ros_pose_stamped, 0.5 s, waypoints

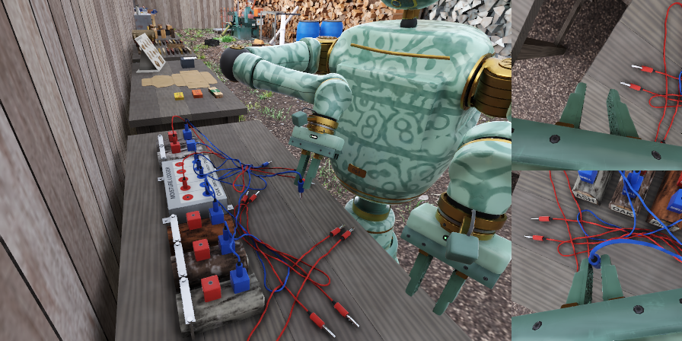R 399 10 202, 45 10 -88, 24 -97 1, 12. L 487 333 209, 17 1 -99, 0 -100 -1, 28. Base. Camera 850 386 578, -54 -66 -51, -77 63 0
right_pose: {position: {x: 0.3986, y: 0.0101, z: 0.2025}, orientation: {x: -0.964, y: -0.116, z: -0.239, w: 0.024}}
right_gripper: {position: 0.0125}
left_pose: {position: {x: 0.4866, y: 0.3326, z: 0.2091}, orientation: {x: -0.996, y: 0.000, z: -0.085, w: 0.004}}
left_gripper: {position: 0.0285}
base: {forward: 0.0000, left: 0.0000, turn_left: 0.000}

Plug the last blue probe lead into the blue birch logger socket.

right_pose: {position: {x: 0.4228, y: 0.0612, z: 0.2033}, orientation: {x: -0.933, y: -0.090, z: -0.346, w: 0.036}}
right_gripper: {position: 0.0000}
left_pose: {position: {x: 0.4862, y: 0.3325, z: 0.2089}, orientation: {x: -0.996, y: 0.000, z: -0.085, w: 0.004}}
base: {forward: 0.0000, left: 0.0002, turn_left: 0.000}
